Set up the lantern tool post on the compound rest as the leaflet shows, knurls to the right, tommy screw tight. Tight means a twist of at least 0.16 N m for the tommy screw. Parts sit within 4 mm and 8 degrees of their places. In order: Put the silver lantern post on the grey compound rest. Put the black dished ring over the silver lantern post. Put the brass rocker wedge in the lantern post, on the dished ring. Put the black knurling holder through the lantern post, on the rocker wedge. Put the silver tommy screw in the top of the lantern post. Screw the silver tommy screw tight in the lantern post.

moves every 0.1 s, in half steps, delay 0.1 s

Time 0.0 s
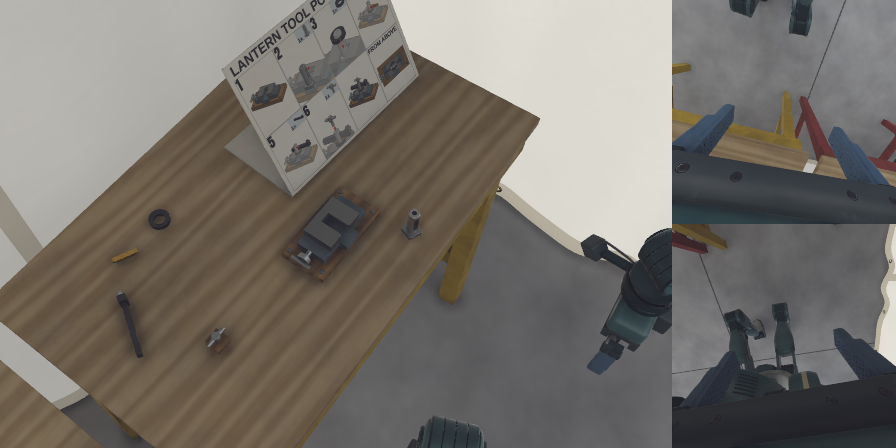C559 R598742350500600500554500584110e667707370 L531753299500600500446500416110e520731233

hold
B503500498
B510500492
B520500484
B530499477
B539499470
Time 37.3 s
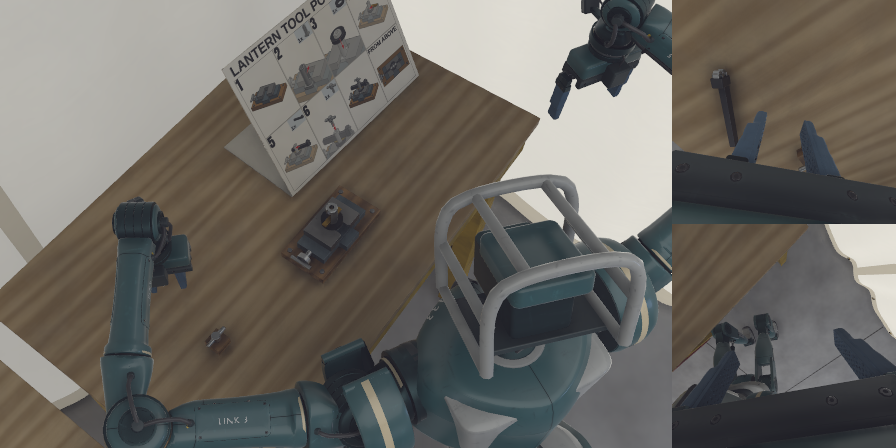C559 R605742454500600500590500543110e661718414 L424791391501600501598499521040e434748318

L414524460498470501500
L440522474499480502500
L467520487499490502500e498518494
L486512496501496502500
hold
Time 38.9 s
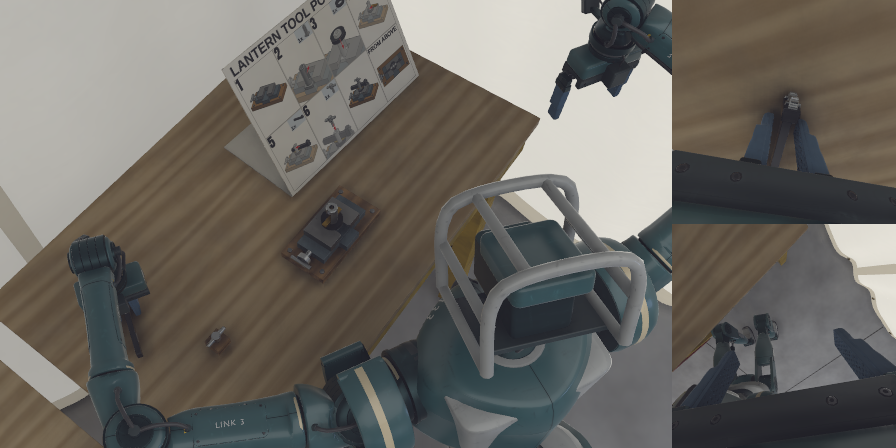C559 R605742454500600500590500543110e661717414 L406809386500600500592500539025e432756316

L500498500500500500475
hold
hold
hold
hold
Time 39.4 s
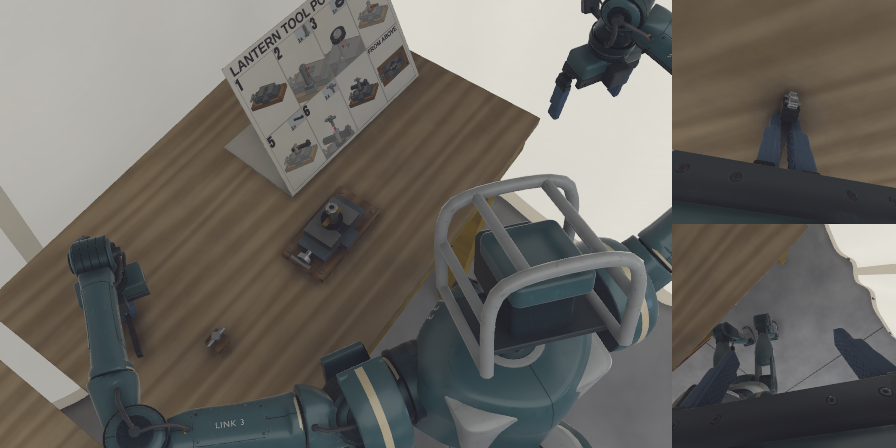C559 R605742454500600500590500543110e661717414 L406809386500600500592500539009e432756316

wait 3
L501486502
L507470504500502500500
L531452512500510500500
L559444523500518500500
L590448537500524500500
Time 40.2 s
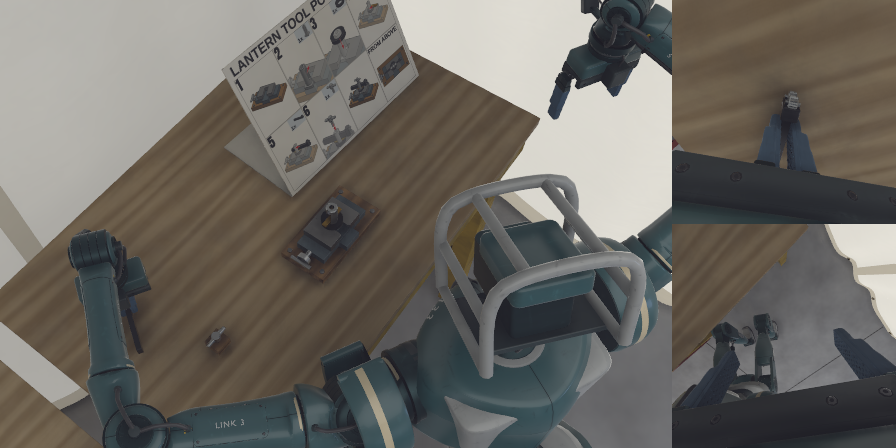C559 R605742454500600500590500543110e661717414 L408803387500600500593500537009e432755316

L611458545498530501500
L620466547498534501500
L622470548499534498500
L622470548499534498500
L622470548499534498500
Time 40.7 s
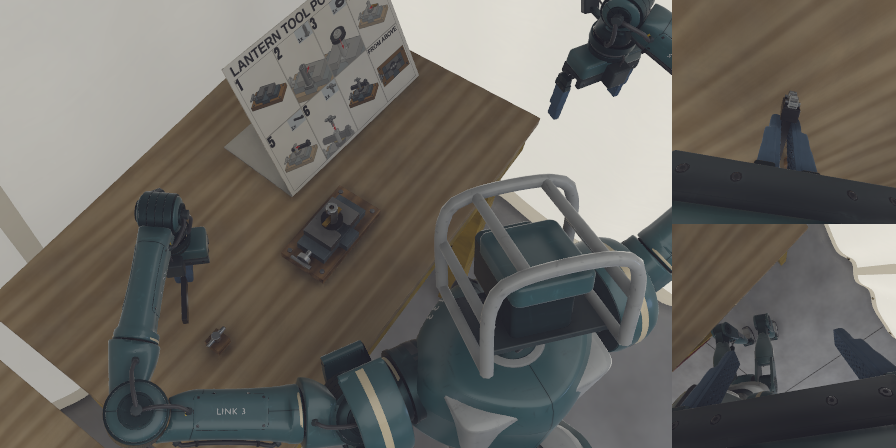C559 R605742454500600500590500543110e661717414 L436792399499600500599501510009e433748324

L624470547499534498500e516452568
L624472547501534498500e524448574
L623470550502534499500e530450581
L623470550500534500500e538452587
L623472550499534498500e547454591
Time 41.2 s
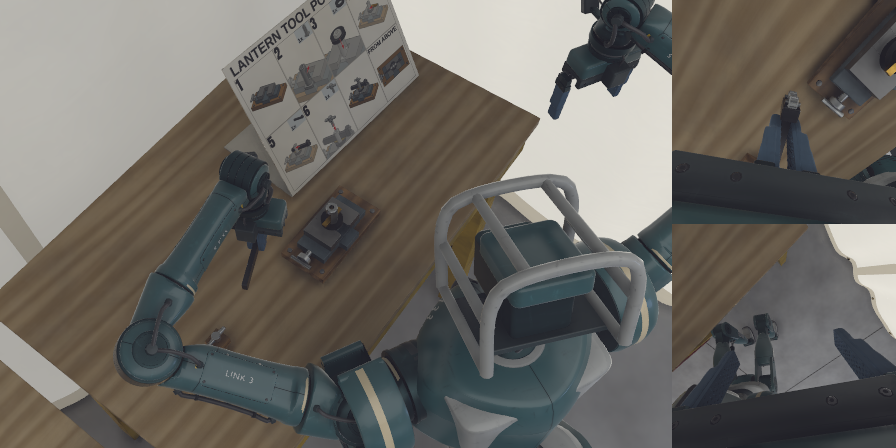C559 R605742454500600500590500543110e661717414 L469785411499600500598501479009e437736343

L623476550499534498500
L623486550502534499500
L620498549502534499500
L601520542501528498500
L576540532499520498500
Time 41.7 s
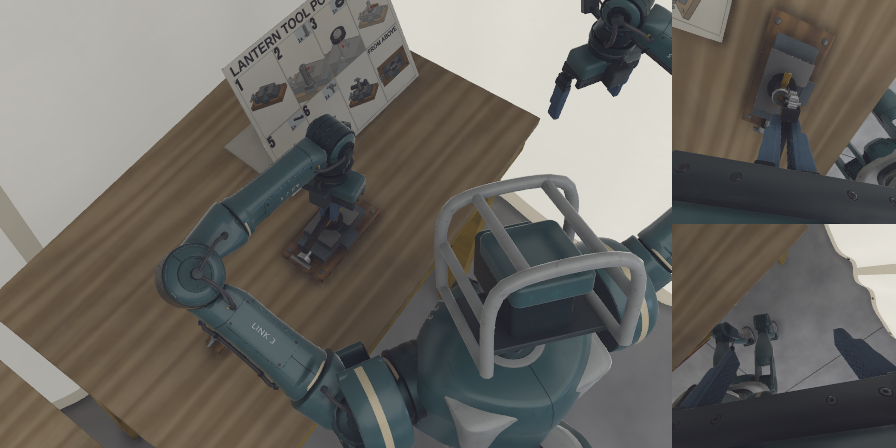C559 R605742454500600500590500543110e661717414 L501780424499600500587501450009e452727367

L543544519499512498500e523508537
L519536507
L504520501
hold
hold
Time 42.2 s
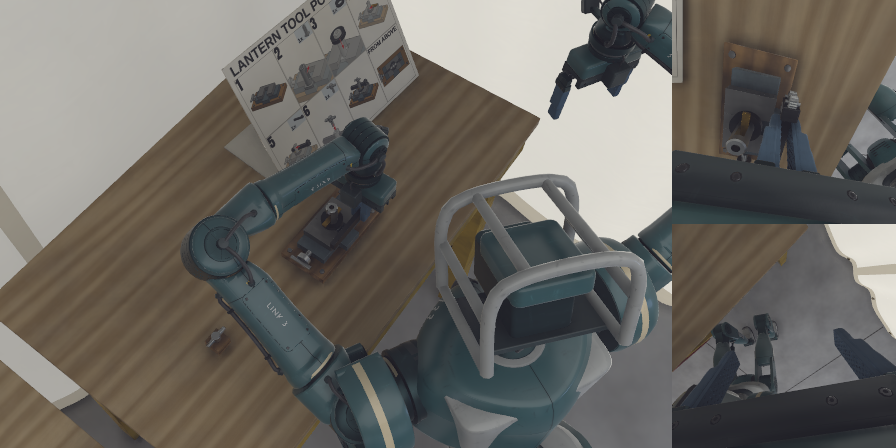C559 R605742454500600500590500543110e661717414 L512790428500600499581500442009e457729377

hold
L503498512
L512498526
L522498548
L530500566
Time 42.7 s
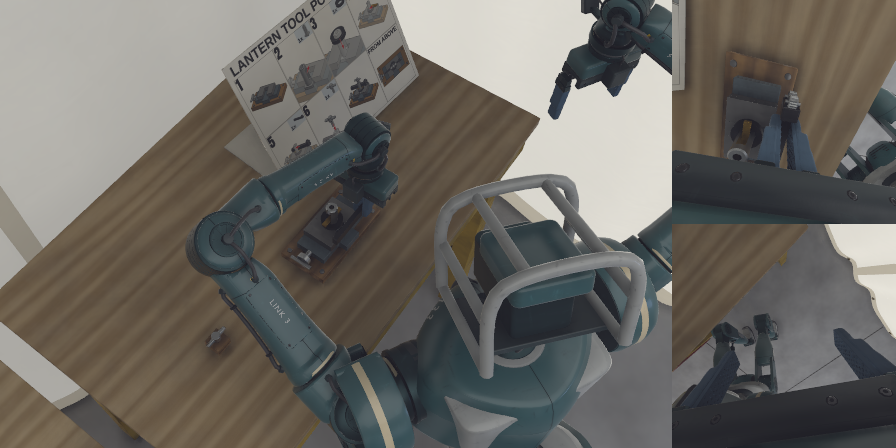C559 R605742454500600500590500543110e661717414 L514789432500600499581500442009e459729379

L528500577502500501500
L519502580
L500502565
L484504544
L478504519
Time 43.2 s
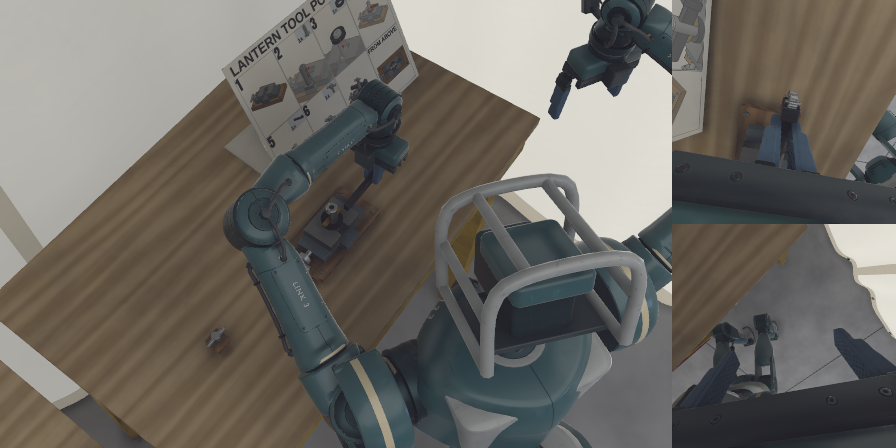C559 R605742454500600500590500543110e661717414 L518790450499600500581501442009e471733390

L482502497
L486500487
L488498489
L493498490
L493498492
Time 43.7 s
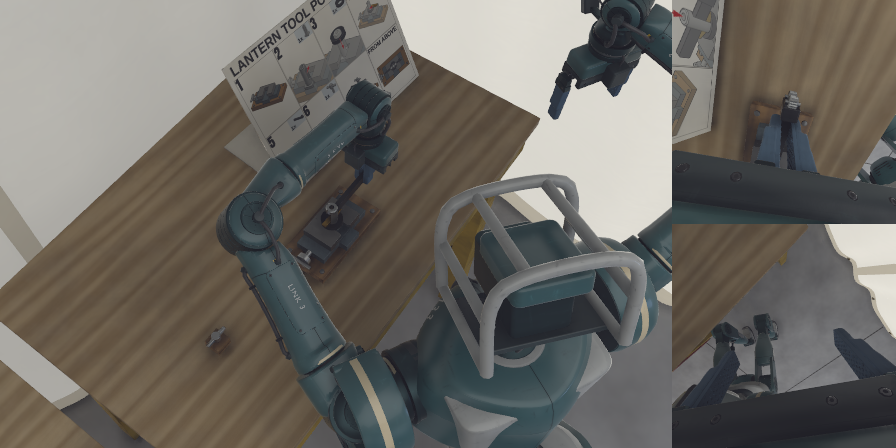C559 R605742454500600500590500543110e661717414 L514791450499600501581501442009e468733389

L494498495
L496498499
L496498499
L494498500
L495500497
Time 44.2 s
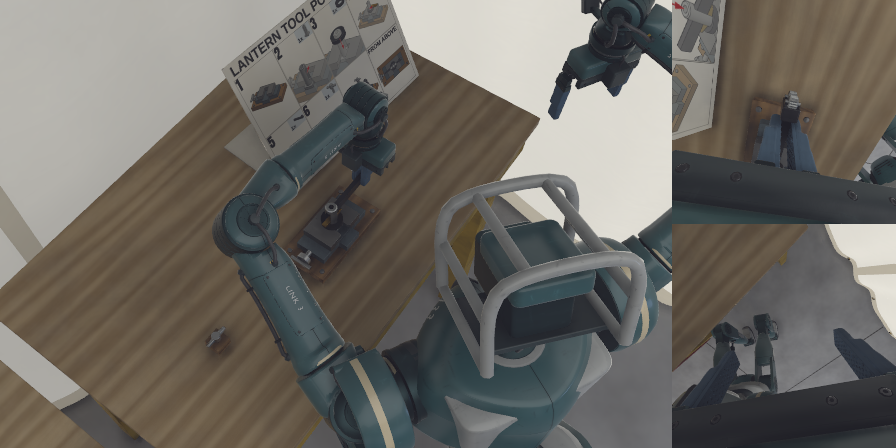C559 R605742454500600500590500543110e661717414 L512791449500600500581501442009e467733388

L498500494
hold
hold
hold
L493498492
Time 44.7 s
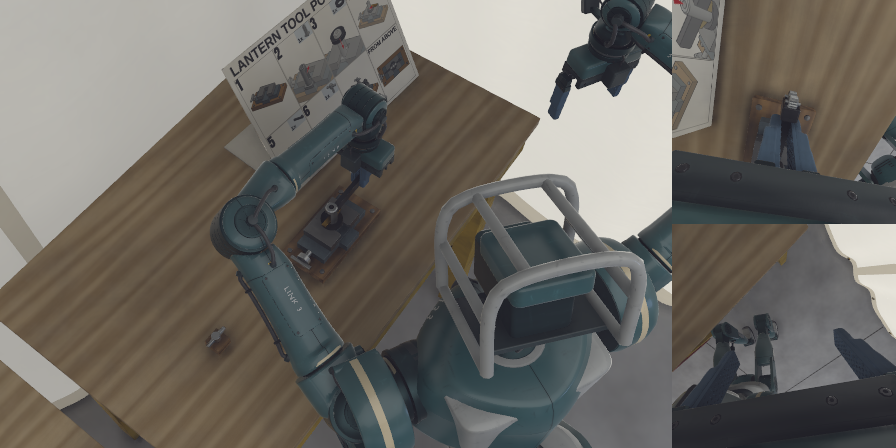C559 R605742454500600500590500543110e661717414 L512791448500600501581501442009e466733388

L486498481
L480498473
L478498469e475490472
L475500464
L472500460
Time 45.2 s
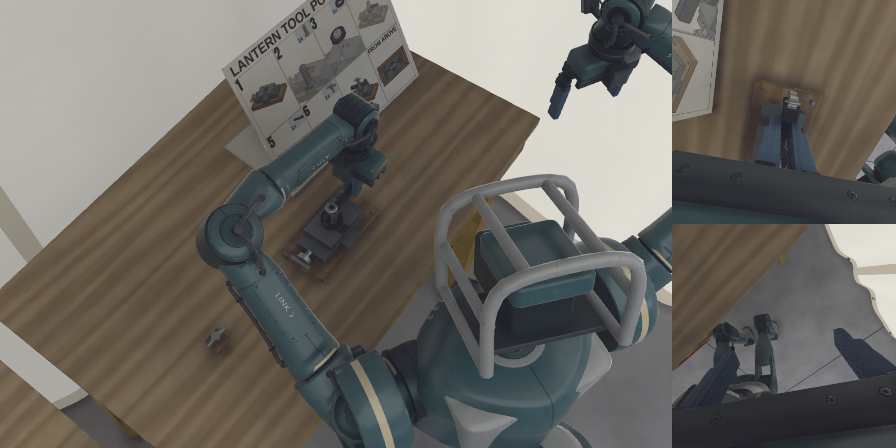C559 R605742454500600500590500543110e661717414 L508791442500600501581501442009e462732383

L472500462
L476500467
L486502479
L493504492
L498504499
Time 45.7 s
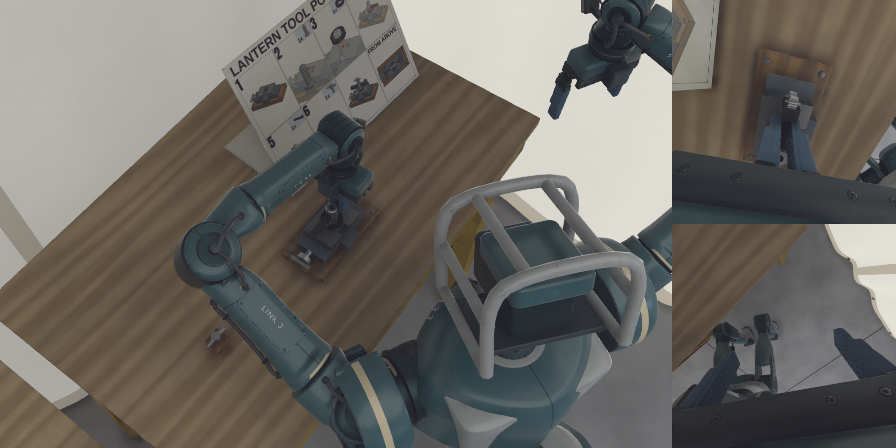C559 R605742454500600500590500543110e661717414 L502791434500600501581501442009e454732376

hold
hold
L500502500500500500514
L500502500500500500513
hold
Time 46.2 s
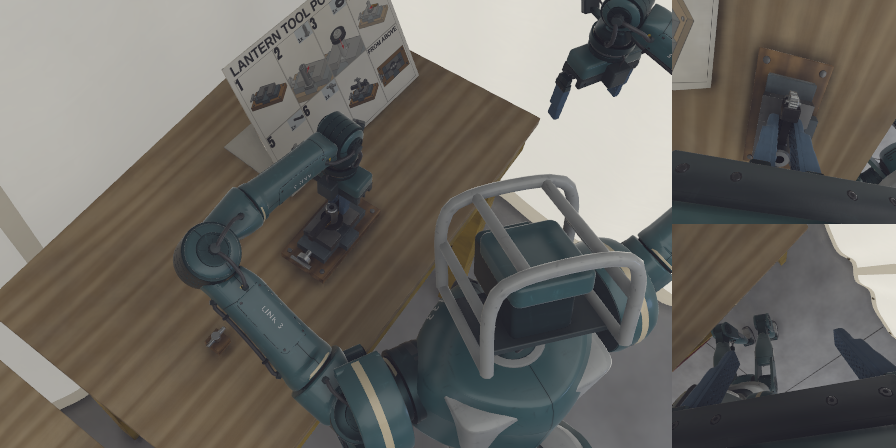C559 R605742454500600500590500543110e661717414 L502792434500600500581501442019e454732376

hold
L499492498
L499478498
L500462500
L499450498
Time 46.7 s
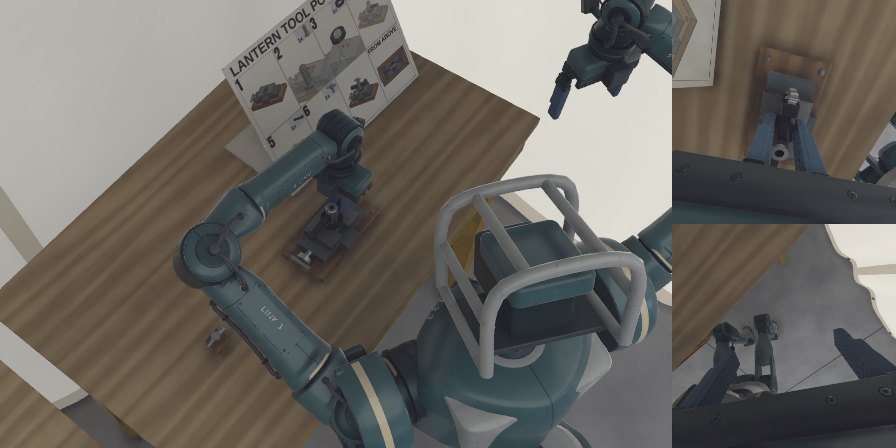C559 R605742454500600500590500543110e661717414 L502789434500600500581501442022e454732375

L487454485500500500518
L469470463
L447488440e456498434
L431504418e443510410
L420512404e437526395
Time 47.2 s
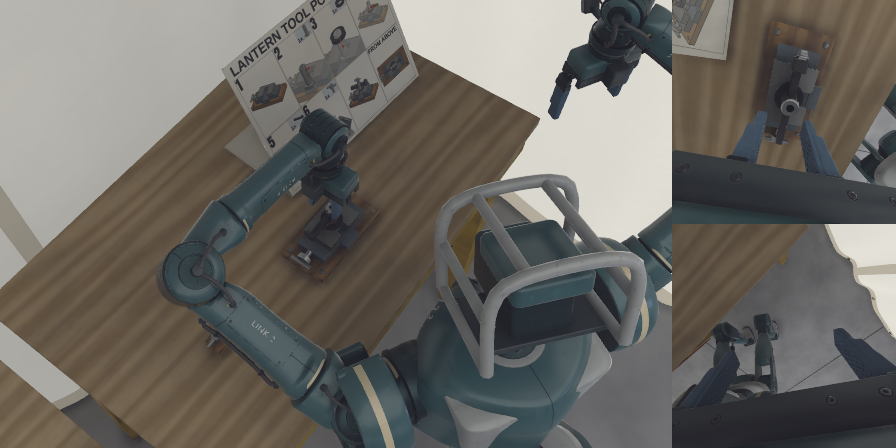C559 R605742454500600500590500543110e661717414 L494781425500600501581501442040e450729366

L415514400e441538388
L415514402e450544383
L415514400e461552380
L415514400498498501500
L415514400
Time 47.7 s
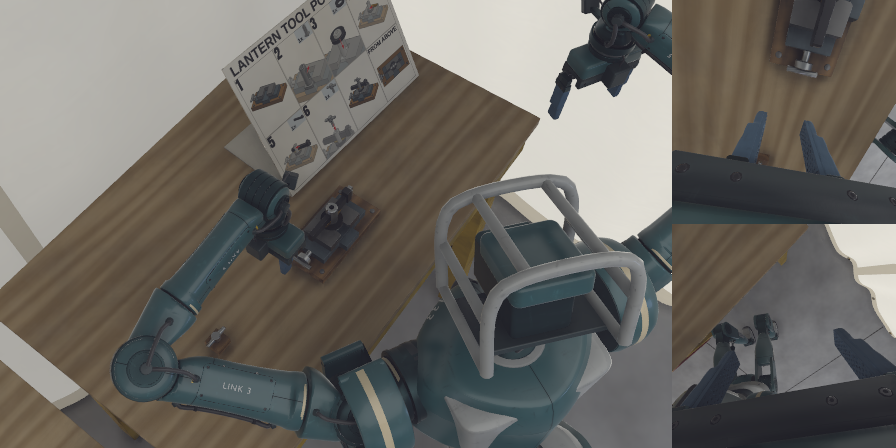C559 R605742454500600500590500543110e661718414 L472784398500600501581501442040e435739336

L415516400
L413514400
L418518405
L428524417
L447528438
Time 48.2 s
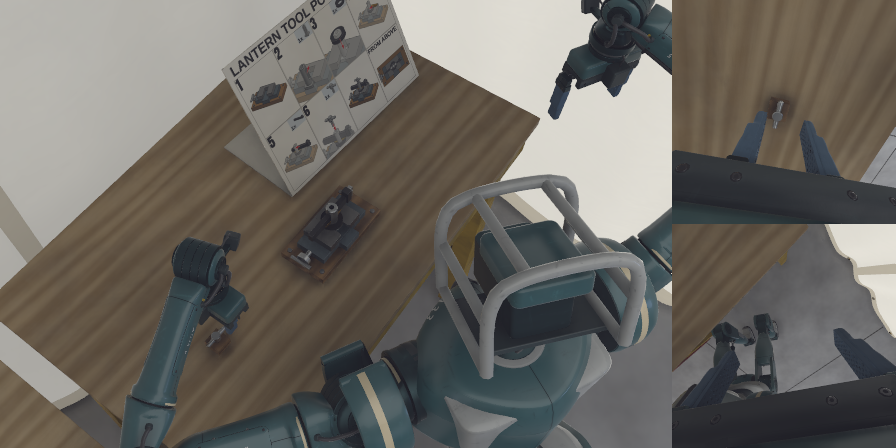C559 R605742454500600500590500543110e661718414 L450789372500600501582500442040e435761306

L469530463
L485522485
L494510495
hold
L500500500
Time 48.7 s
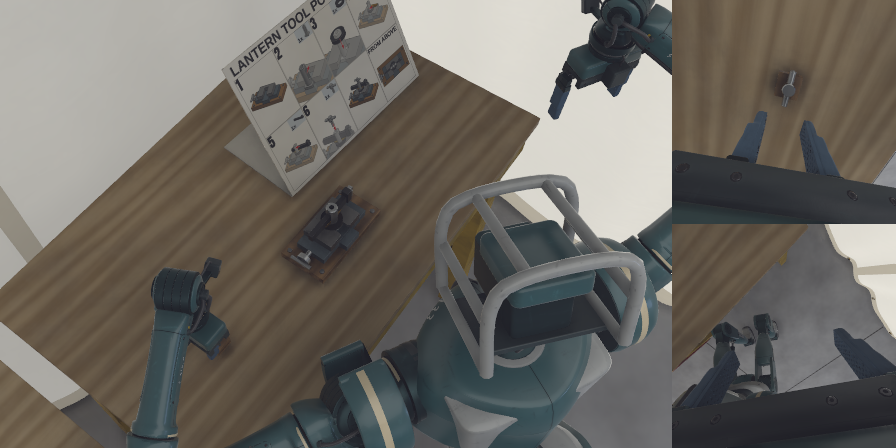C559 R605742454500600500590500543110e661718414 L444794366500600500582500442040e438770297

hold
L504504507500500500490
L512510519
L517520529500502500500
L520534532
L516540527500502500500
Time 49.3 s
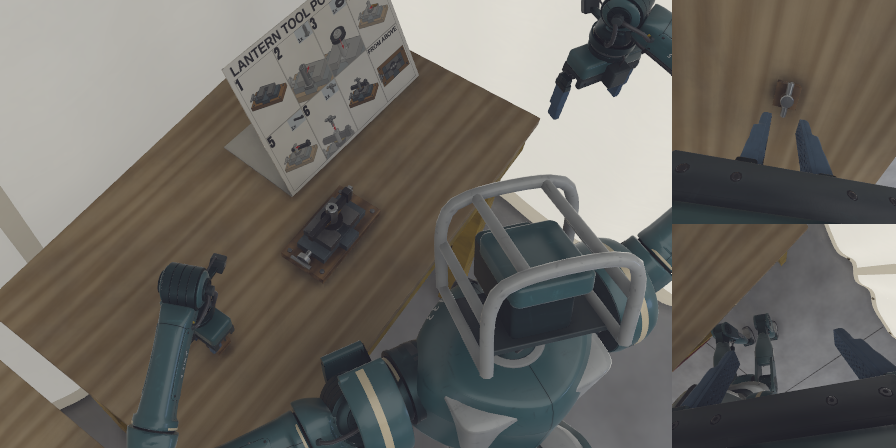C559 R605742454500600500590500543110e661717414 L446796369500600500581500442030e437768299

L508532512
L503520503
L500508500
hold
hold
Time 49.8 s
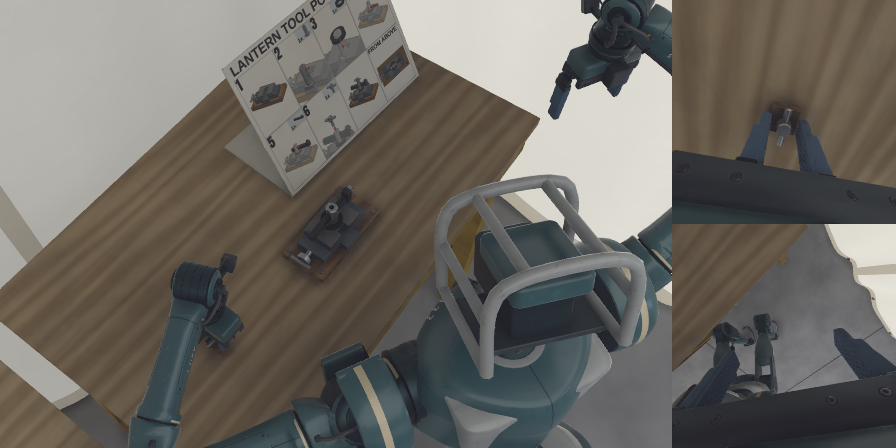C559 R605742454500600500590500543110e661717414 L448803372500600500581500441030e437767300

L500500500500500500479
hold
hold
hold
hold
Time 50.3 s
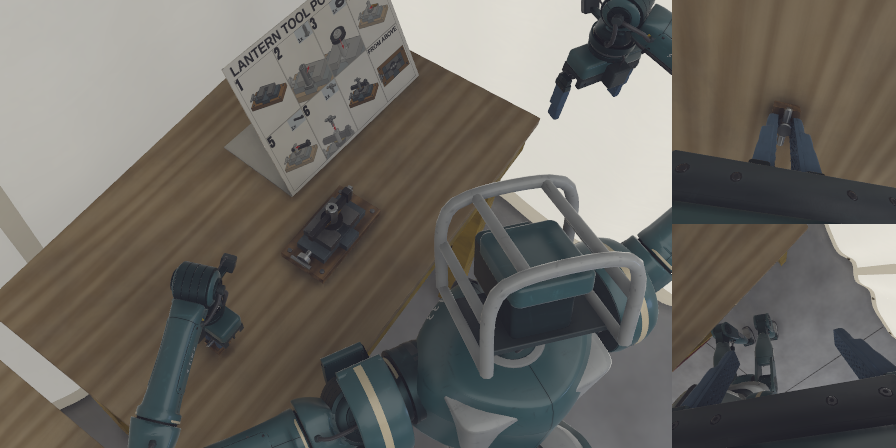C559 R605742454500600500590500543110e661718414 L448803372500600500581500441015e437767300

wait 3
L500488500
L500472500
L504452505
L515438516
L534436540e484446554
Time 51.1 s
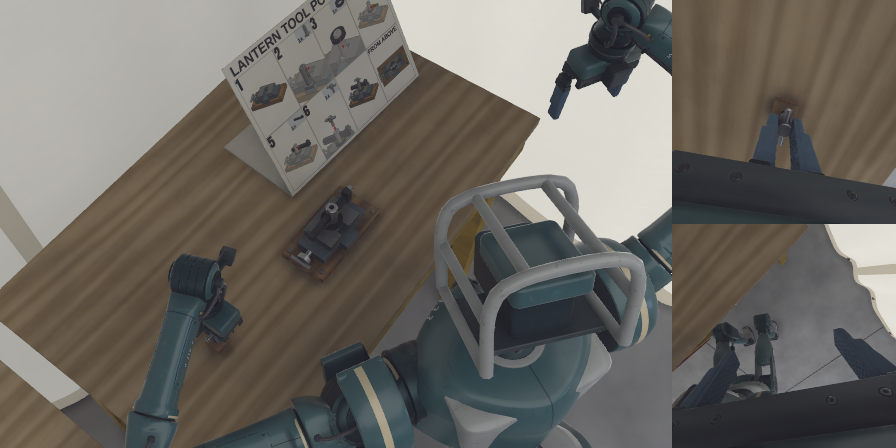C559 R605742454500600500590500543110e661718414 L449796373500600500581500441015e436765302

L556442563e484424575
L569456580e491414592
L577468586e500420600
L580474591e512422605
L580474591
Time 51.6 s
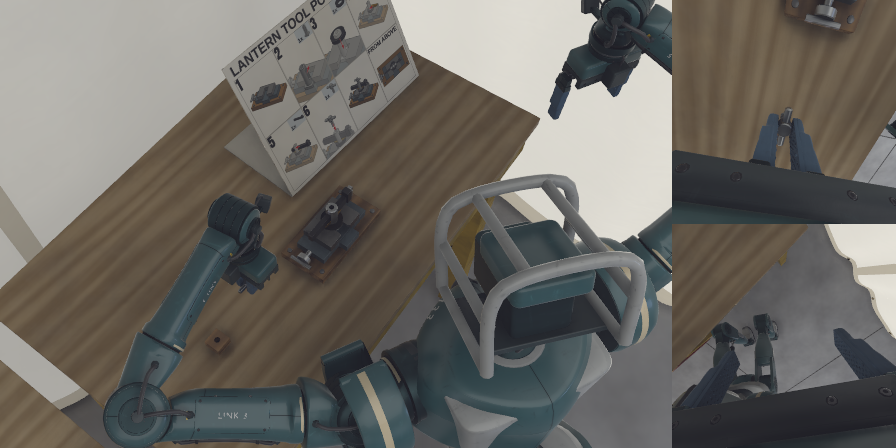C559 R605742454500600500590500543110e661717414 L465783392499600499581500441015e433747323

L581474593
L583476593
L580476591
L578476590e555458598
L571482581e556466586
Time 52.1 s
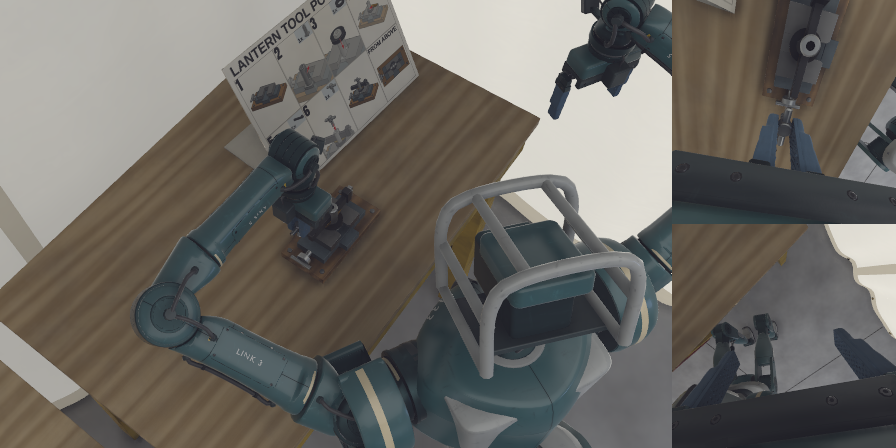C559 R605742454500600500590500543110e661718414 L486777416499600499581500441015e442731352

L561488568e550478571
L541500547e535492548
L520508527
L508508512
hold
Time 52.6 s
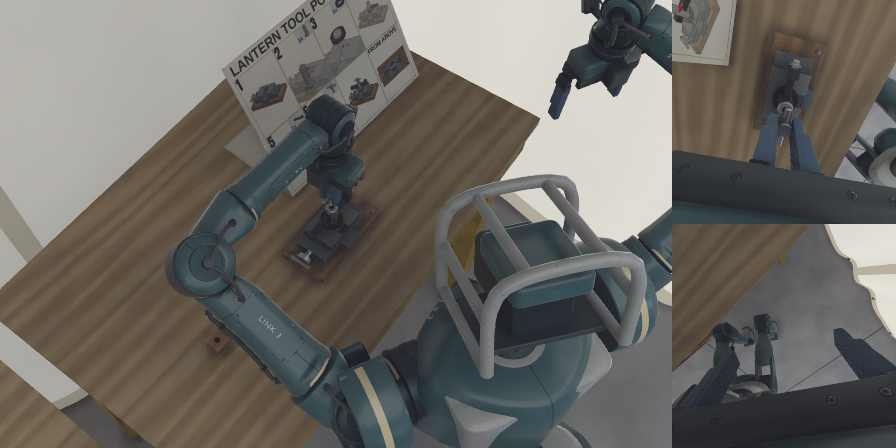C559 R605742454500600500590500543110e661718414 L498776429499600500581500441015e453725368

hold
hold
L500508500
L501514498500502500500
L501518498
L500518500
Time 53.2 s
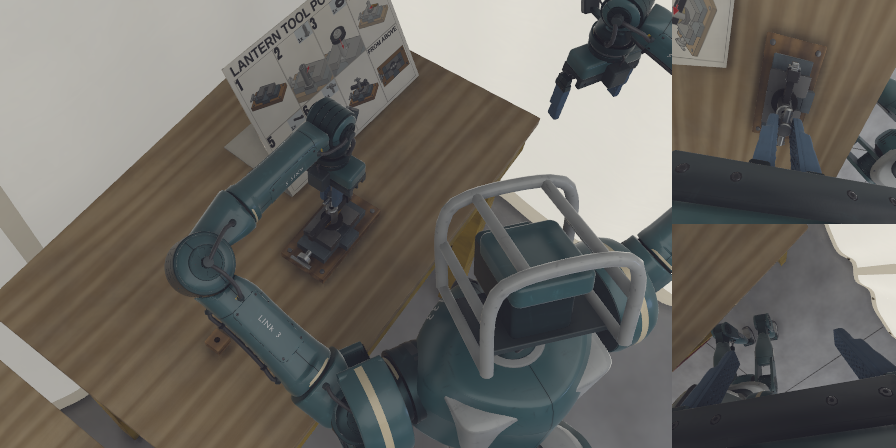C559 R605742454500600500590500543110e661717414 L498778429500600500581501441015e453726369

L500516500
L500514500500506500500
L500508500500534500500
L500506500500564500500
L500506500499578498500
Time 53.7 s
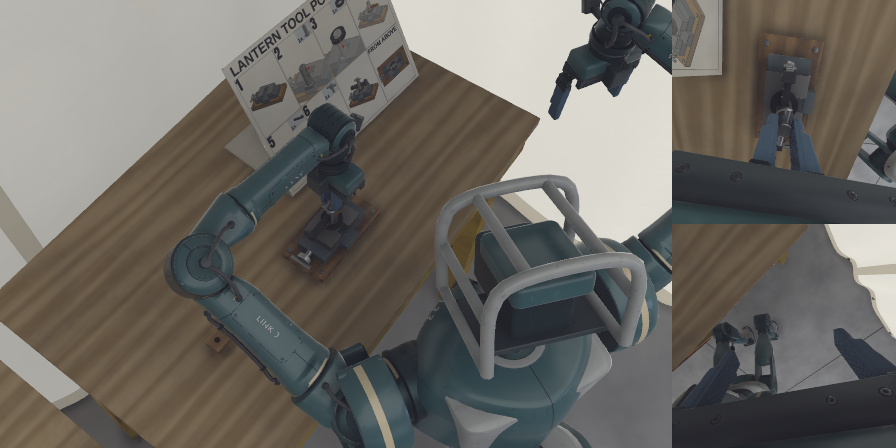C559 R605742454500600500590500543110e661717414 L498781429499600500570501428015e452728369

L500506500499582498500e493516506
L500506500500584500500
L502506499500578500500
L500506500500550500500
hold
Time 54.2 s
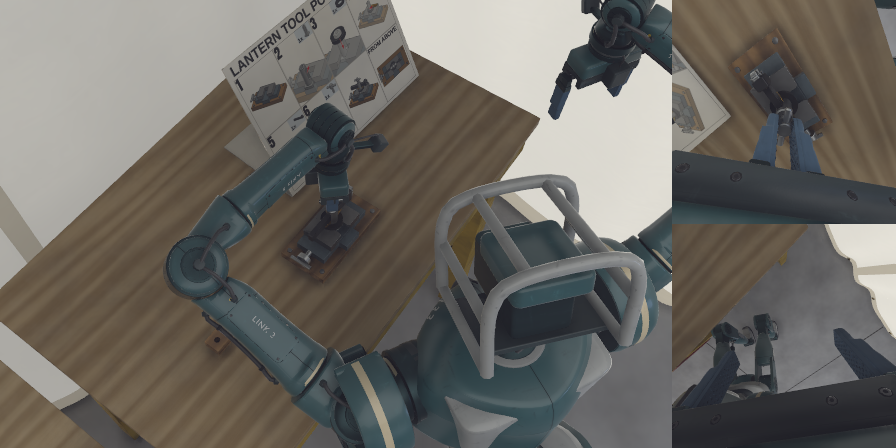C559 R605742454500600500590500543110e661717414 L498781429500600501508501400015e450732371

hold
hold
L500506500500502500539
hold
hold
hold
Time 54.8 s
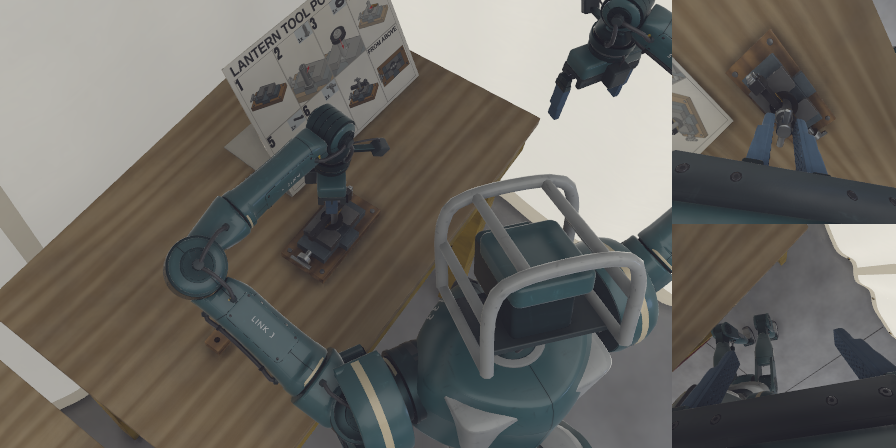C559 R605742454500600500590500543110e661717414 L498781429500600500503500400027e450733371

hold
hold
L501500502
L499502511
L495502520498498501500
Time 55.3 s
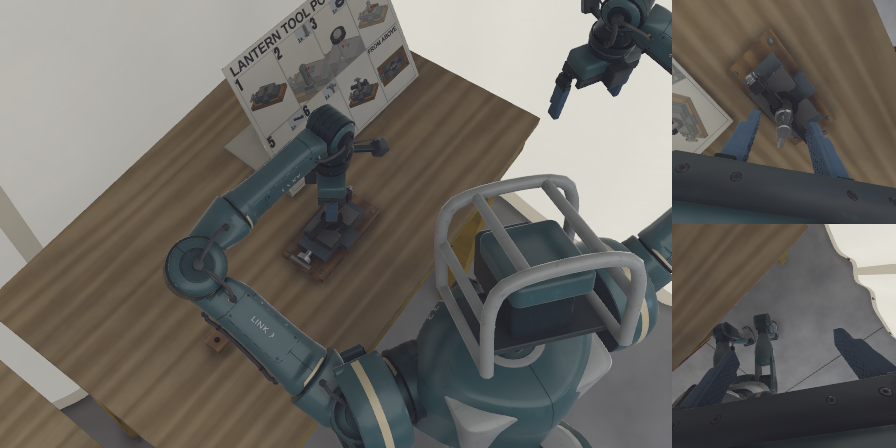C559 R605742454500600500590500543110e661717414 L498781429500600501503501400054e450733371

L479502523498496501500
L464502519500494500500
L463502523502492499500
L476500532500492500500
L500500537500492500500
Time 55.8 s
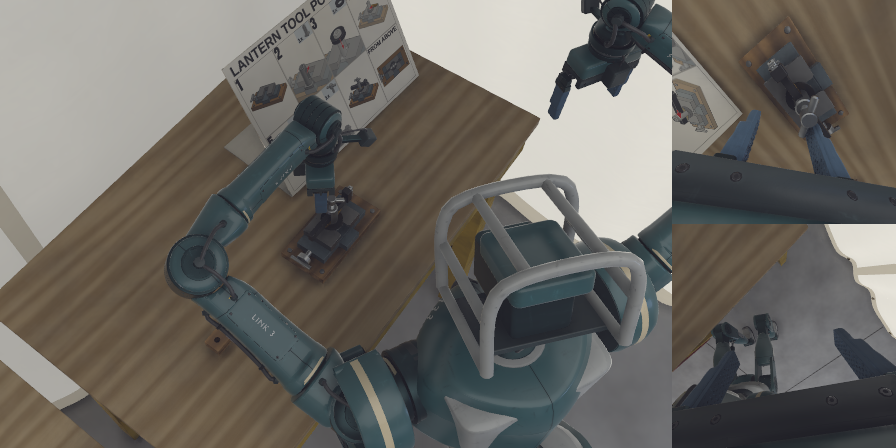C559 R605742454500600500590500543110e661717414 L492782435500600500508500400054e450735373

L517500537500492500500
L534500525500492500500
L543500513500492500500
L545500497502492499500e520484511
L539500485502492499500e510484499
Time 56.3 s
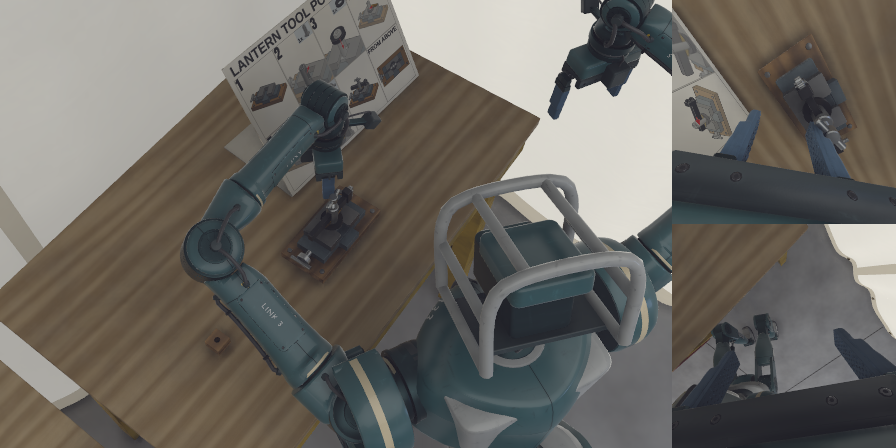C559 R605742454500600500590500543110e661717414 L497782442500600499515499401054e456735379

L525500470500492500500
L505500461500490500500
L485500461500490500500
L469500465500492500500
L455500480498492501500
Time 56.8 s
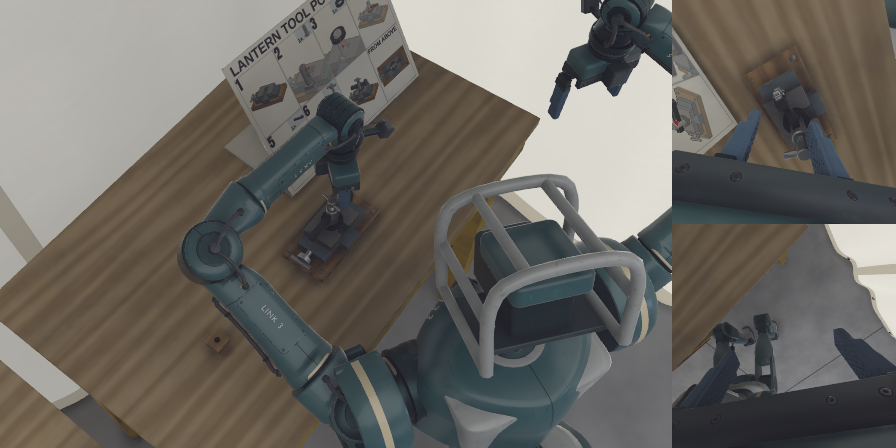C559 R605742454500600500590500543110e661717414 L501782435500600501522501403053e454732376

L448500492498492501500
L453500509500492500500
L465502523500492500500
L485502534500492500500
L503500539500492500500
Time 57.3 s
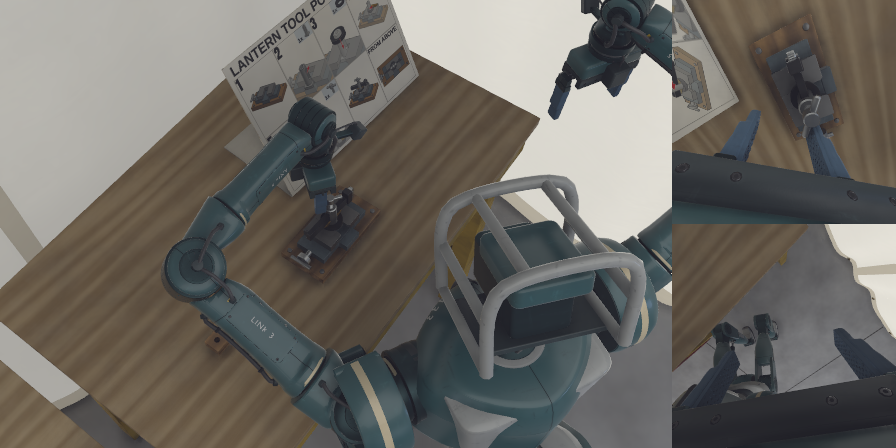C559 R605742454500600500590500543110e661718414 L491782434500600500530500404054e450734371

L523500537500492500500
L537500527500492500500
L543500511500492500500
L544500495500492500500
L536500479500492500500
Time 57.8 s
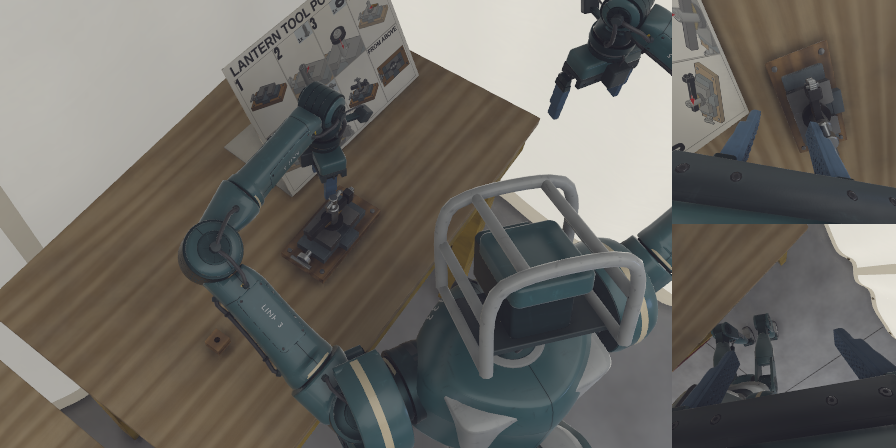C559 R605742454500600500590500543110e661717414 L496782441500600500537500407054e456734378

L520500467500492500500e493486483
L497500461502492499500
L480500460500492500500
L463500467498492501500
L454500478498492501500
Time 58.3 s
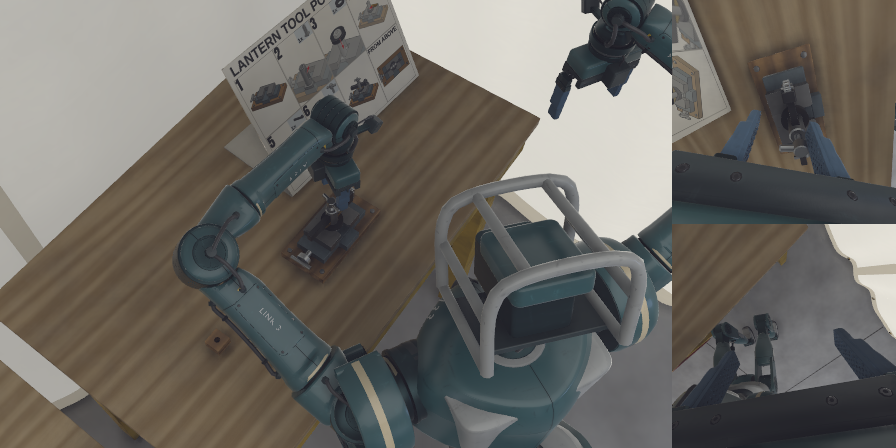C559 R605742454500600500590500543110e661717414 L499783434500600501543500410053e453732374

L450500494500492500500
L455500511500492500500
L472502527500492500500
L490502536500492500500
L510500541500492500500
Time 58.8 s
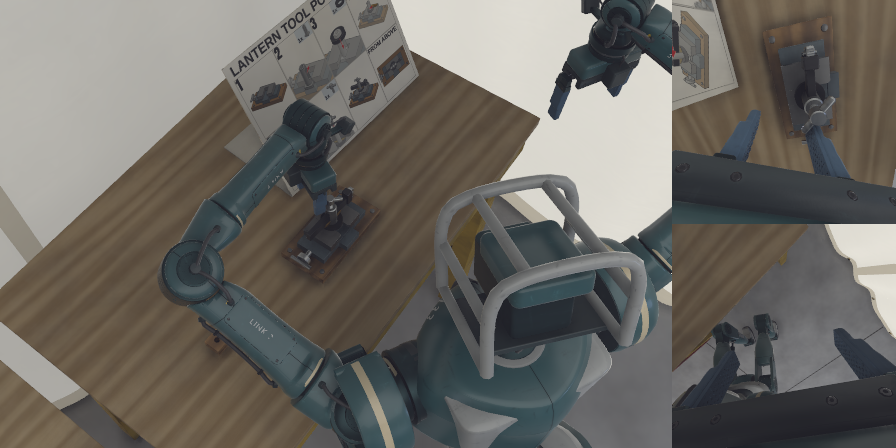C559 R605742454500600500590500543110e661717414 L489783434500600500550500413054e449734370

L525500536500492500500
L521500521
L509500508
hold
hold
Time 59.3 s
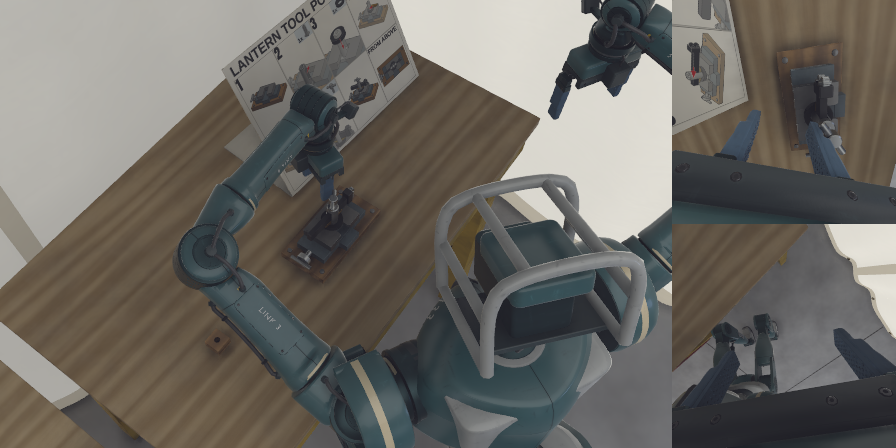C559 R605742454500600500590500543110e661717414 L492783440500600500554500416054e453734376

L520500503500496500500
L538500502500492500500
L541500490500492500500e517484508
L531500477500492500500
L510500464500490500500
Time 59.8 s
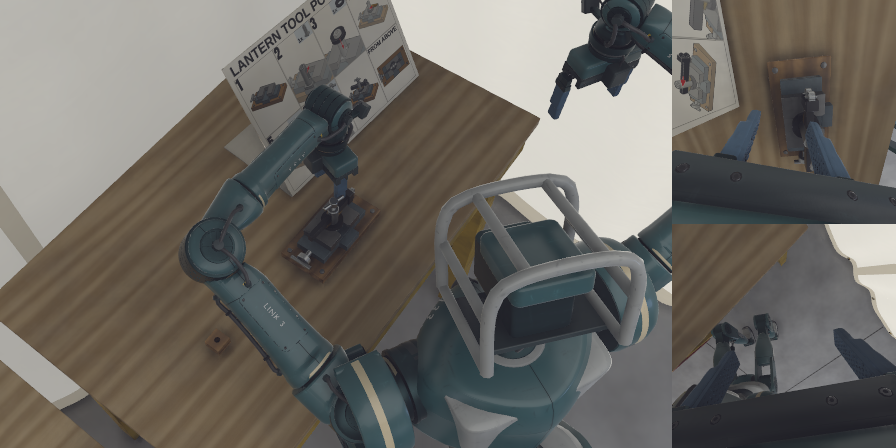C559 R605742454500600500590500543110e661717414 L498783439500600500558500418053e456732377

L494500456500492500500
L475500457500492500500
L463500465499492498500
L453500480498492499500
L454500499498492501500
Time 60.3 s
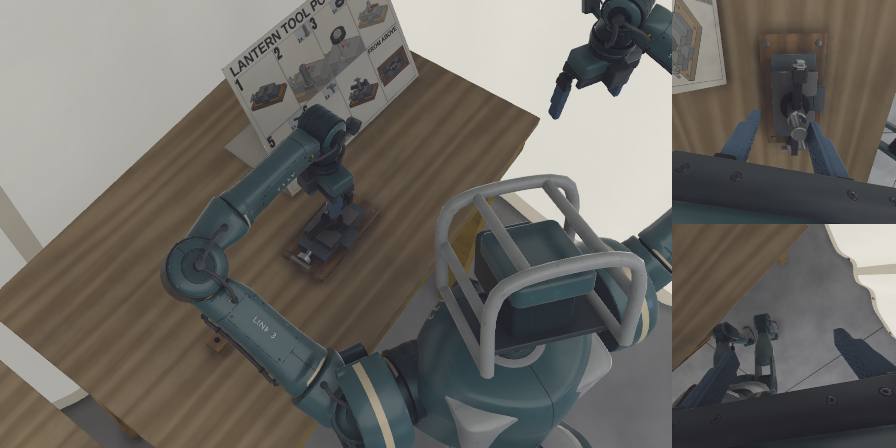C559 R605742454500600500590500543110e661717414 L494783430500600500564500423054e450731369

L466502518498492501500
L478502531500492500500
L495500539501492502500
L512500542501492502500
L531500535500492500500
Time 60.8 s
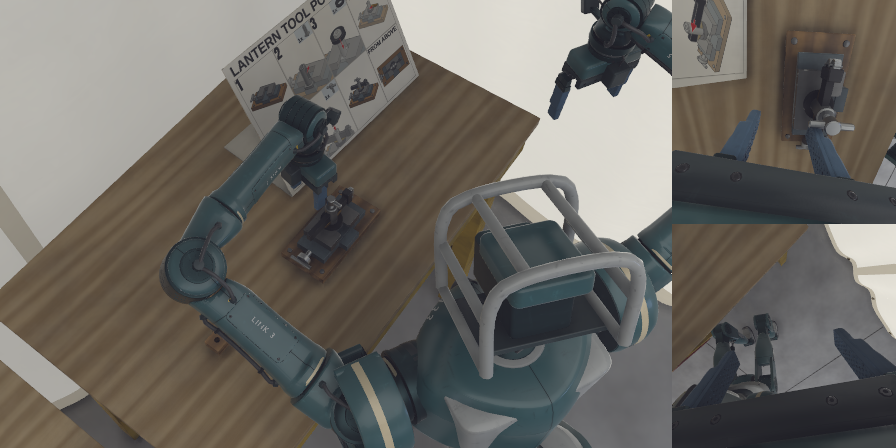C559 R605742454500600500590500543110e661717414 L488783436500600500570500428054e450733370

L538500524502492499500
L541500505502492499500
L538500487500492500500
L523500471500492500500e498486486
L509500460500490500500
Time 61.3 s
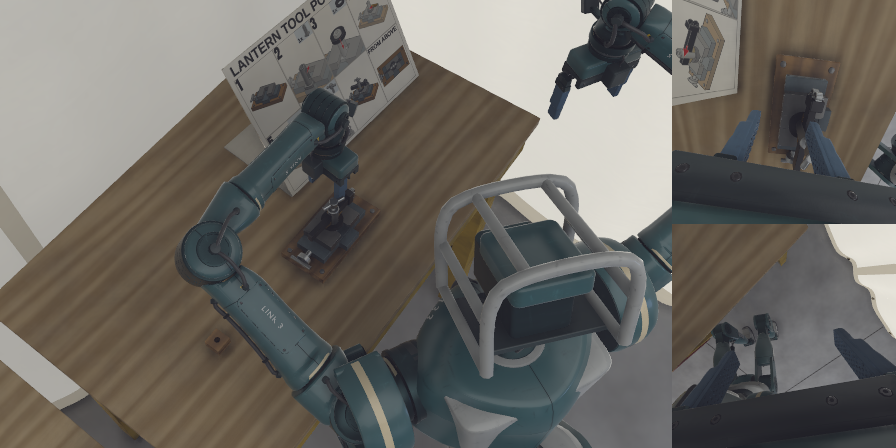C559 R605742454500600500590500543110e661717414 L497783438500600500575500433053e455732376

L491500453500490500500
L475500455500492500500
L461500467498492499500
L456500484498492499500
L459502503500492500500
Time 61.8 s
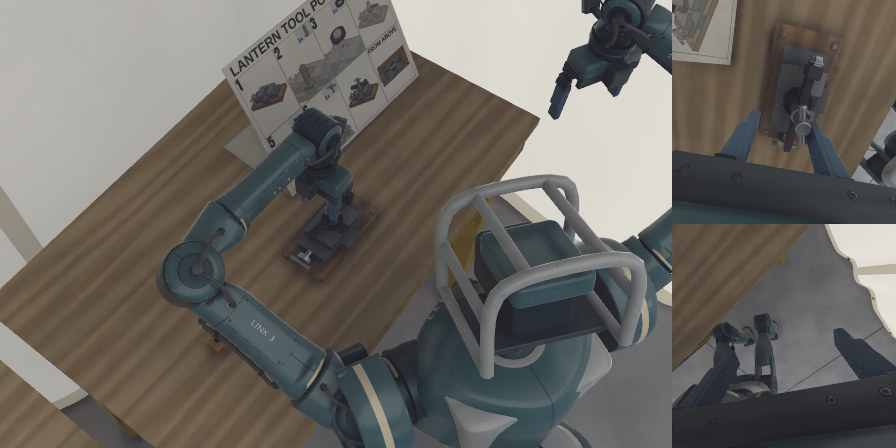C559 R605742454500600500590500543110e661717414 L492783428500600500580500440054e449730367

L466502520500492500500
L483502534498492501500
L498500544500492500500
L519500543501492502500
L531500535501492502500
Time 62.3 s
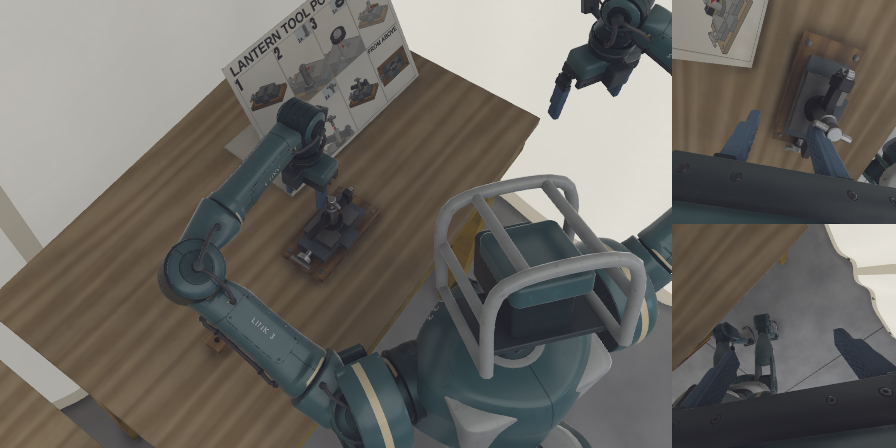C559 R605742454500600500590500543110e661717414 L487783435500600500584499446054e449732369

L539500518500492500500e526488524
L540500501502492499500
L532500480502492499500
L526500468500492500500
L525500470
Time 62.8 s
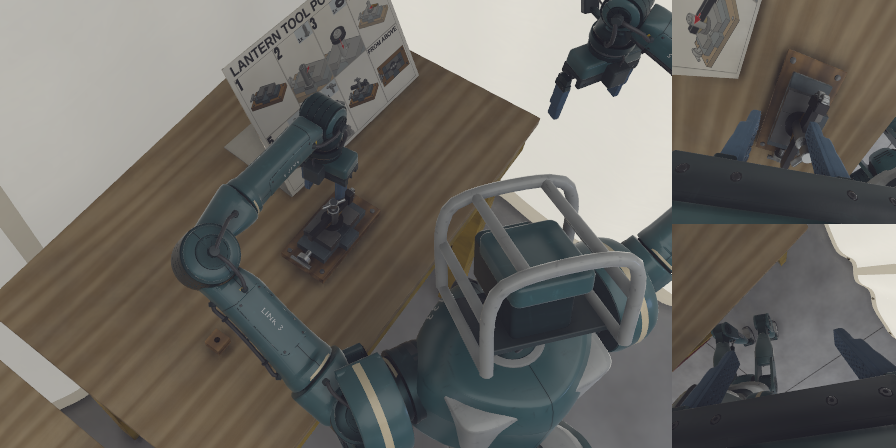C559 R605742454500600500590500543110e661717414 L496784436500600500588500452053e454730374

L527498478
L516500485
L504500486
L493500483
L489500482
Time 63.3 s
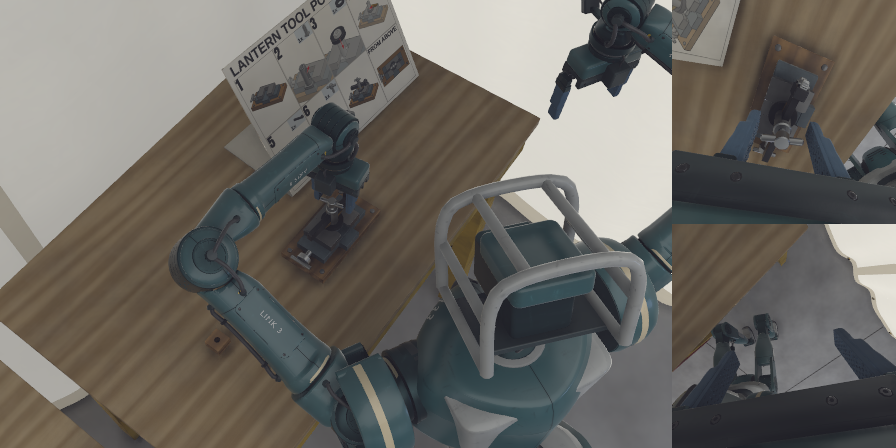C559 R605742454500600500590500543110e661717414 L500784431500600500588500453054e454728372

L492500488
hold
hold
L498500501
hold
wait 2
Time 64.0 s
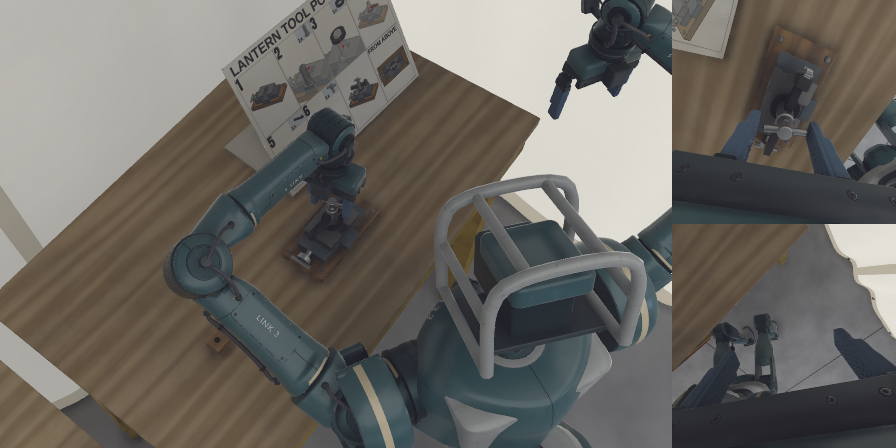C559 R605742454500600500590500543110e661717414 L498784429500600500588500453054e452729369

hold
hold
L499500498502488499500
L501500498501478498483
L501500498499482498500
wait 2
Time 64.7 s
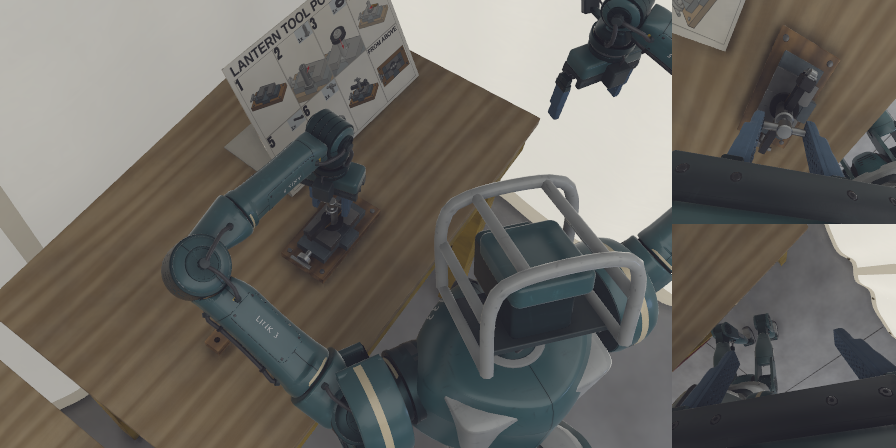C559 R605742454500600500590500543110e661717414 L498784428501600500593499463045e452728369

L500500500500506500500
L500500500501544502500
L499500502501582502500e495512506
L499500502500600500500
L499500502502602499500
